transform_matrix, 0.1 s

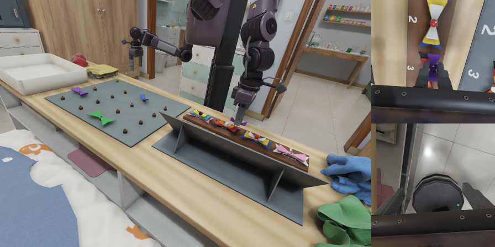R 441 -110 805, 0 0 -100, -26 -96 0, 110. L -54 608 860, 0 0 -100, 53 85 0, 14. Base. Camera 184 1130 1157, -9 -84 -53, -99 3 12
right matrix: 0.965 -0.263 -0.002 0.441 -0.263 -0.965 0.000 -0.110 -0.002 0.001 -1.000 0.805; gripper: 0.110
left matrix: -0.849 0.528 -0.003 -0.054 0.528 0.849 0.003 0.608 0.004 0.001 -1.000 0.860; gripper: 0.014
base: 0.000 0.000 0.000

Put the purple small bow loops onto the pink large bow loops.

right matrix: 0.965 -0.263 -0.002 0.441 -0.263 -0.965 -0.001 -0.110 -0.002 0.001 -1.000 0.805
left matrix: -0.835 0.550 -0.004 -0.101 0.550 0.835 0.002 0.638 0.004 -0.001 -1.000 0.861; gripper: 0.009
